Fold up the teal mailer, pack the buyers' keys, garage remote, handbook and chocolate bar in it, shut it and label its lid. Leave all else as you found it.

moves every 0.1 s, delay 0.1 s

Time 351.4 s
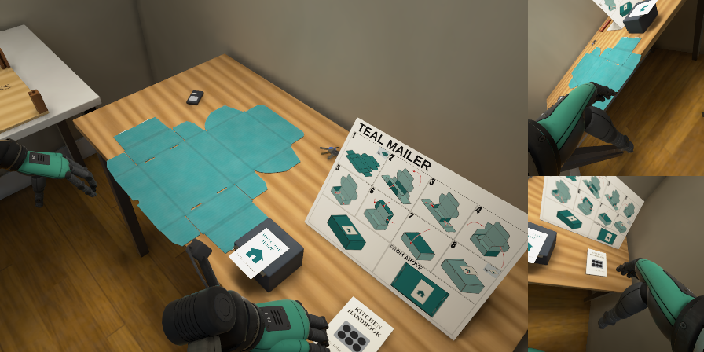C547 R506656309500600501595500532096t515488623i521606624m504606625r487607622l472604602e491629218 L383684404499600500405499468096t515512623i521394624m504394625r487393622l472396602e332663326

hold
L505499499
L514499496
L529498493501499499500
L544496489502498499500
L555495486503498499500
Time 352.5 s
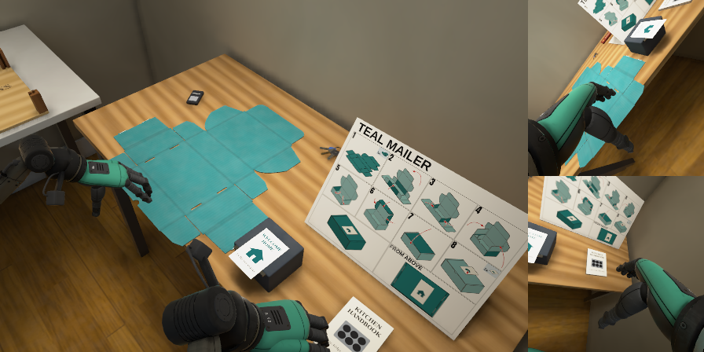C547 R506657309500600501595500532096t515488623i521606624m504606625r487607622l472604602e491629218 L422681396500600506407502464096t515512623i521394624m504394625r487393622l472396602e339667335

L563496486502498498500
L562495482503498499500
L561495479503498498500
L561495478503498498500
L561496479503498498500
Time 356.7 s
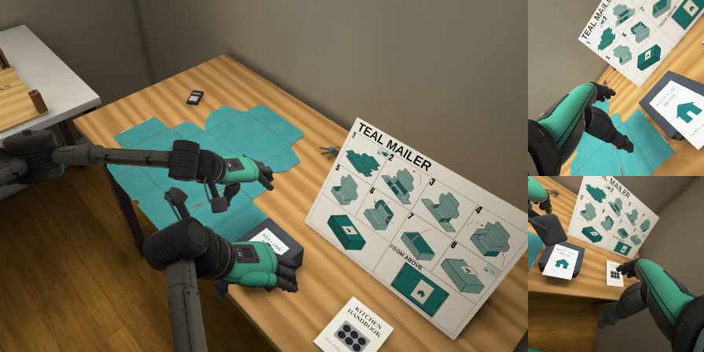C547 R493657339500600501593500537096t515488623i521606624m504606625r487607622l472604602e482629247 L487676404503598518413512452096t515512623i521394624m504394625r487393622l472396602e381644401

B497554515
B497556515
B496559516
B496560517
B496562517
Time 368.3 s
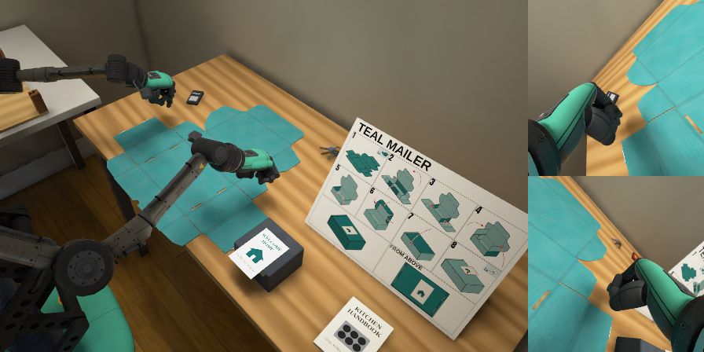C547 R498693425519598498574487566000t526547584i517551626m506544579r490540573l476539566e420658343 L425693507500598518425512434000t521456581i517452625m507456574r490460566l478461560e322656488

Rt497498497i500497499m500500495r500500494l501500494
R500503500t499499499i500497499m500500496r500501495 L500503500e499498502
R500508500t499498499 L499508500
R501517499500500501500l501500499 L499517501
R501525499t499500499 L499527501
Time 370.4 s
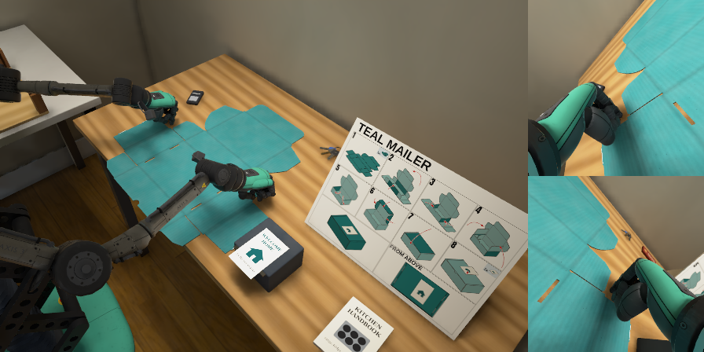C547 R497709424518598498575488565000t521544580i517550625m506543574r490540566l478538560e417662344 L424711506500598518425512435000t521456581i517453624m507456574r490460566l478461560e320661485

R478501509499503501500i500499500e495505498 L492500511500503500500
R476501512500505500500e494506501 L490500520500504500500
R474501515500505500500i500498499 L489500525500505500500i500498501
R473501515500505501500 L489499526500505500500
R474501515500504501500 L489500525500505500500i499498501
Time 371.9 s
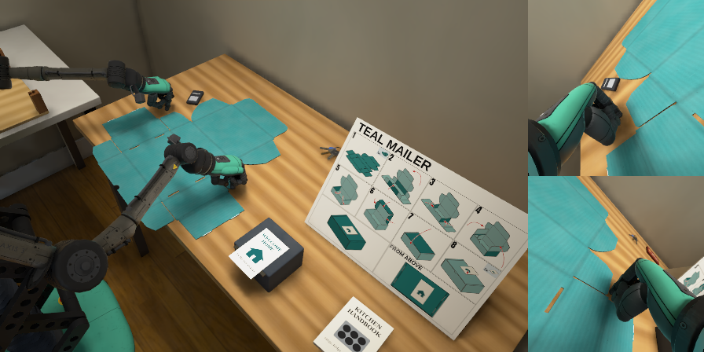C547 R480709435518598495582488556000t521544580i518545624m506543574r490540566l478538560e412667349 L418710525502598519418512444000t521456580i517452625m507456574r490460566l478461560e313655492

Ri499502501 L499500498
R501500499500499500500 L495500494500498500500
R502500497500497500500 L492500491500497500500
R503500496500496500500 L489500488500496500500
R501500498500496500500 L491500488500496500500
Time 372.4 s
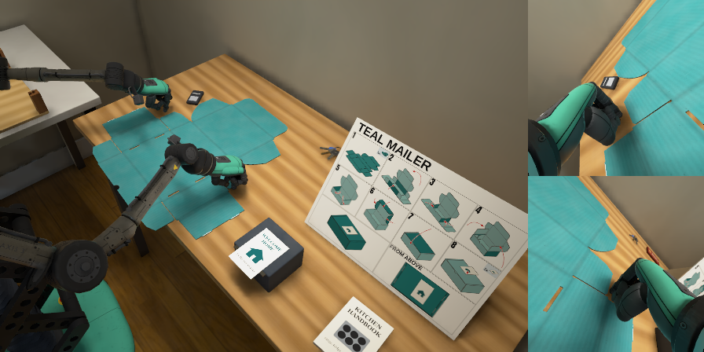C547 R481709435518598495581488558000t521544580i517547624m506543574r490540566l478538560e412667348 L416710523501598519419512442000t521456580i517452625m507456574r490460566l478461560e311656492

R499500502500497500500 L496500488
R496500505 L502500490499498500500
R494500508 L505500491
R494499508 L506500492500500500500
R495499506 L505500496
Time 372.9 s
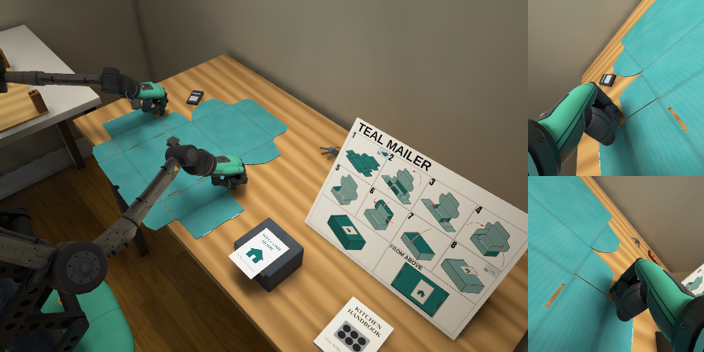C547 R480709436518598496578488561000t521544580i517547624m506543574r490540566l478538560e412667348 L415710518501598518422512438000t521456580i517452625m507456574r490460566l478461560e310658491

R496500506 L506500500500502500500i500501500
R496500508501502501500 L509500505499503500500
R496500510501503501500 L512500509499504499500
R496500511501504500500 L514500511499505499500
R496500511501503500500 L513500510500505499500
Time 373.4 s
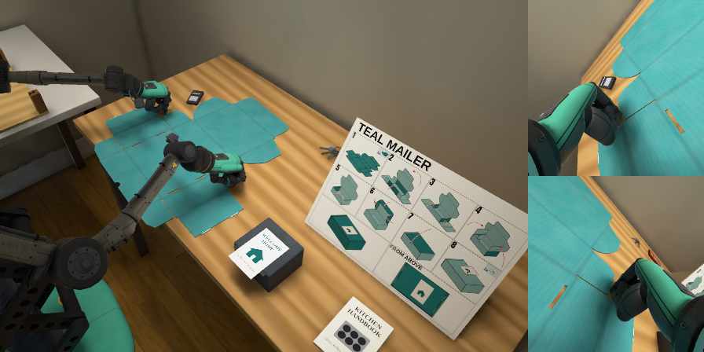C547 R479709438518598495580489558000t521544580i517548625m506543574r490540566l478538560e412667351 L418710521501598519420512441000t521456580i517453624m507456574r490460566l478461560e314657491

R496500510501503501500 L511500508500504499500
R496500509 L509500504499503499500
L506500500499502499500i500499500
R497500505
L504500496
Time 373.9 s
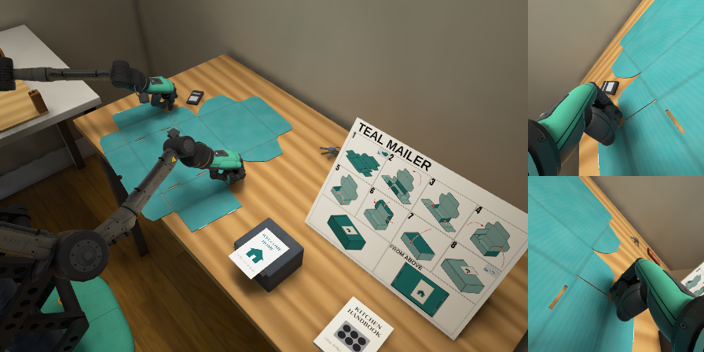C547 R479709440517598494583489555000t521544580i517548625m506543574r490540566l478538560e411667354 L421710526502598519418512444000t521456580i517453624m507456574r490460566l478461560e316656491

Ri500499500 Li500498501
L503499496499501499500
R497500504506499504500 L502499497494502496500
R498499503512498508500 L501499498488502492500
R498498501517497512500 L500498499483503488500
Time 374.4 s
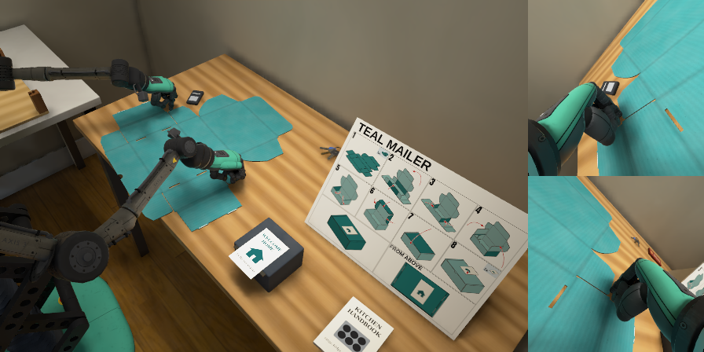C547 R479709440513599501583489555000t521544580i517549625m506543574r490540566l478538560e411667352 L420710526506599512418512444000t521456580i517450625m507456574r490460566l478461560e314655491

R498497501520496513500 L500496499480504487500
R498494501521494514500i501497499 L500494499479506486500i500502499
R499492502521492514500i501496499 L501491498479508486500i501503499
R498489504520488515500 L503489497480513487500i501503499
R497488506519484514500i501496499 L506487496481516487500
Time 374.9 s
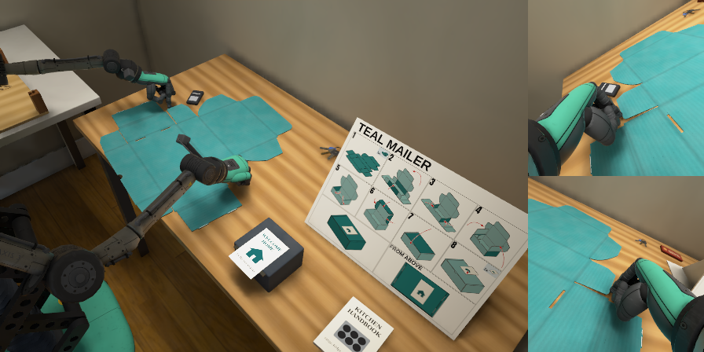C547 R480707440492595530580488559000t521544580i517549625m506543574r490540566l478538560e412668345 L420708527525595481416511448000t521456580i517452624m507456574r490460566l478461560e309654493

R495483510517486512500i501496499 L509483491482514488500i500499500
R491481514514491511500 L511481486484510490500i500499500
R486480519509495508500 L513481479490506495500
R483484522 L514484476i499496501
R480489525499499500500 L516490472500501501500e498497502
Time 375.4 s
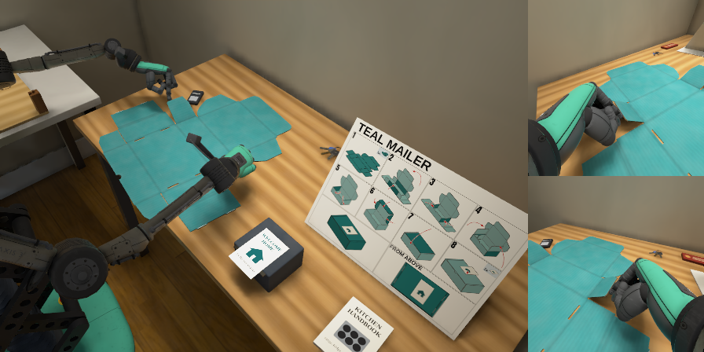C547 R476695446470582548572486568000t521544580i518545624m506543574r490540566l478538560e415665347 L424696521533582454410514460000t521457580i518455624m507456574r490460566l478461560e314654493

R479496526496500497500 L516496472504500502500
R480506525491501492500i500501500 L516507473510499506500i500499500
R481516524486502489500e499499511 L515516474515498508500i500498500
R481522524487502490500i499501500 L515523474514498508500
R482528523490501494500i499505502 L514529475510499507500
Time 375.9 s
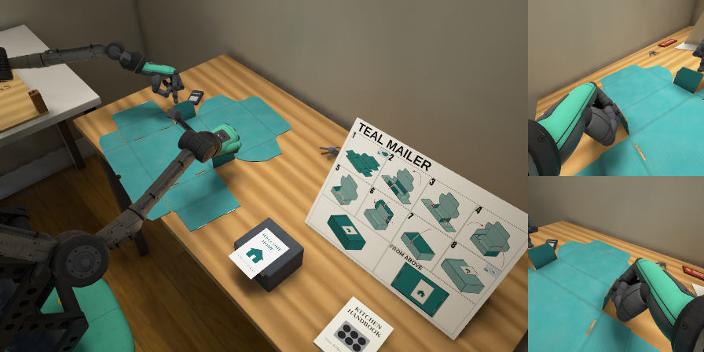C547 R468691458483591539571484568000t521544580i518545623m506543574r490540566l478538560e415664353 L431696509528591470409514460000t521457580i518455624m507456574r490460566l478461560e315651493

R484533522493500498500i498505502 L519521478
R486516522i499502501 L515515480
R487516515500500499500i499502500 L509515483i499497501
R490515509 L506515488i499496501
R495514506 L504514493i499495501
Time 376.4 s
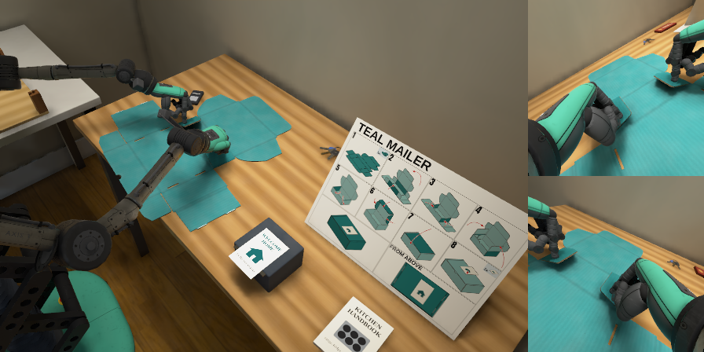C547 R462703466485593534571487569000t521544580i517547624m506543574r490540566l478539560e411666359 L438705501526593474409514460000t521456580i518454624m507456574r490460566l478461560e320655490

R497513505i499503501 L504513495i499494501
R499508503 L502508498
L501502499i499494501
R500495499i499504501 L499495500
R503487496 L498487504i499493502
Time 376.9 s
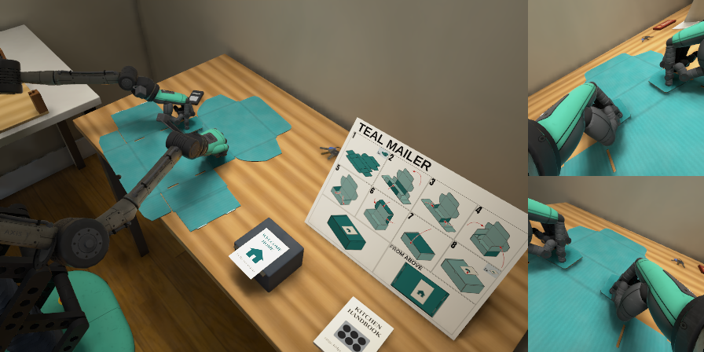C547 R460707468485593534571487569000t521544580i517548625m506543574r490540566l478539560e410666361 L439708499526593474409514460000t521456580i517453624m507456574r490460566l478461560e322656488

R511473487 L491473515i498492502
R518464475i499504501 L483464525
R521466463499501499500i499503501 L473466533502499501500i500498500
R520476455497502498500i500502501 L466475534503498502500i500502499e471483517
R514487448493504496500i500501500 L457486531507495504500i500502499
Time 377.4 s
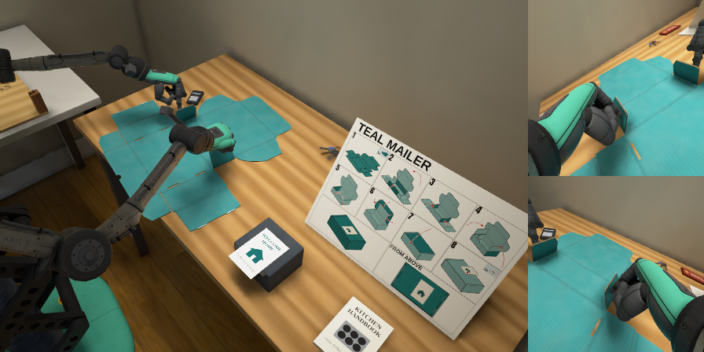C547 R468693454487594532572486568000t521544580i517549625m506543574r490540566l478538560e415664350 L429694511525594476410514459000t521456580i517452624m507456574r490460566l478461560e312650495

R507491446490506493500i500499500 L452492526510493507500
R501496450489507493500 L454496520511493507500i500498501
R500496458491506494500i500499500 L462496516509494506500i500498501
R500498475494504496500 L477499509505497504500
R501500490 L491500503502499502500
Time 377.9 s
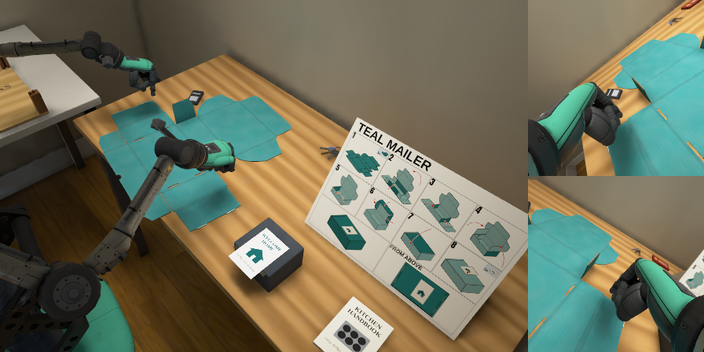C547 R470690432500598520577488563000t521544580i517548625m506543574r490540566l478538560e415664335 L409691521518598493413513452000t521456580i518453624m507456574r490460566l478461560e297645499

hold
hold
hold
R486505491497501498500 L486505491503498502500
R472511482494503496500 L472511482506497504500
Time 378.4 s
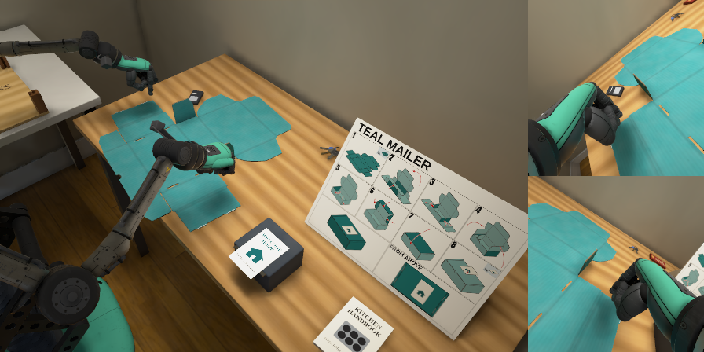C547 R470690431501598518577488562000t521544580i517548625m506543574r490540566l478539560e414664333 L408692522517598494413512452000t521456580i518452625m507456574r490460566l478461560e295644500

R458517473492504494500e485507470 L459517473508496505500
R453517470491504493500 L454519469509495506500
R451520468490504493500 L451521466510494507500
R453520469490505493500 L453521468510494507500
R460521474491505495500 L461521473508495505500
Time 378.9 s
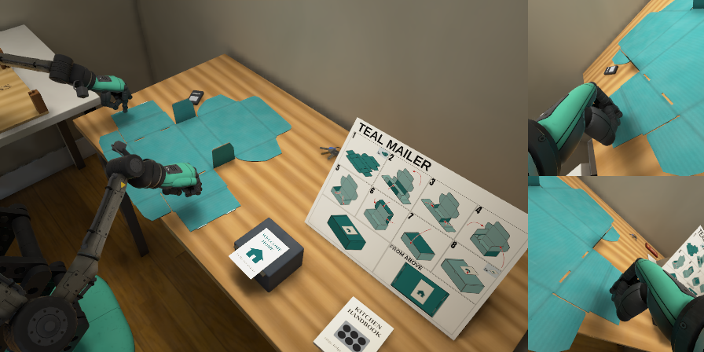C547 R447700415514599502581488558000t521544580i517548625m506543574r490540566l478539560e405668317 L384702507506599512417512446000t521456580i518452625m507456574r490460566l478461560e277641498

R469521481493503496500 L471520480506497504500
R482520491 L485519487503498503500
R491517499 L496517493
R495511506 L504511494
R494505509 L506505492
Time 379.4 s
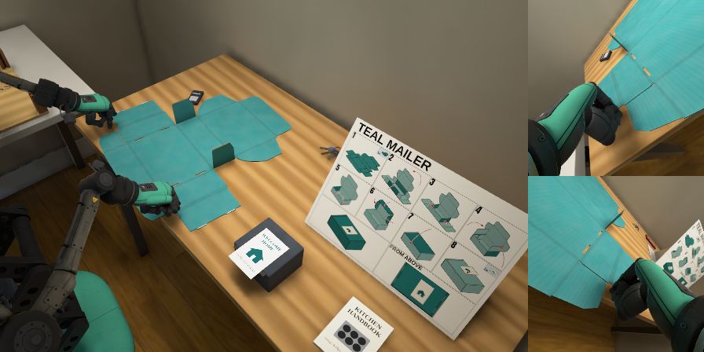C547 R438709411517598495582488556000t521544580i517548624m506543574r490540566l478539560e400671315 L377710500502598518418512444000t521456580i518452625m507456574r490460566l478461560e275643496

R494500509 L506501491e507505500
R495499507501500501500 L505500492499501499500
R498499503507499505500 L503499496493501495500
R499498501514498509500e500491480 L501499499486502491500
R499497499519497513500 L500498499481504488500i500501500
